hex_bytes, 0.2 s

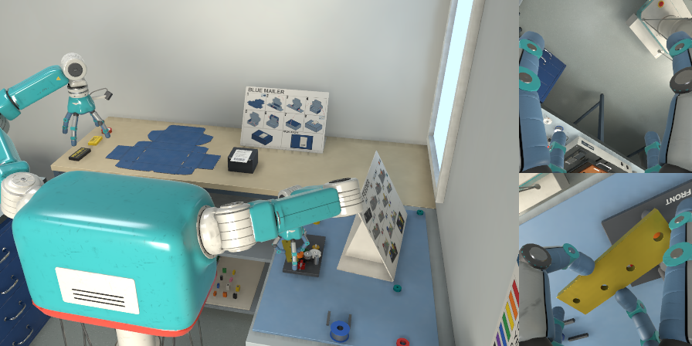R 99 1072 1357, 0 100 -1, 99 0 14, 31, tips 0 -22 111, 80 0 120, 0 22 111, -75 0 122. L -546 689 1475, 0 100 0, 98 0 -22, 126, tips 0 73 123, 73 0 123, 0 -73 123, -73 0 123. Base. Camera 1175, 0 49 87, 100 0 0

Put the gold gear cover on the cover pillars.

8C98798017FF7FF47FDF4800800800800800800800800800800800800800800800800800800000800800800800800800800800800800800800800800800
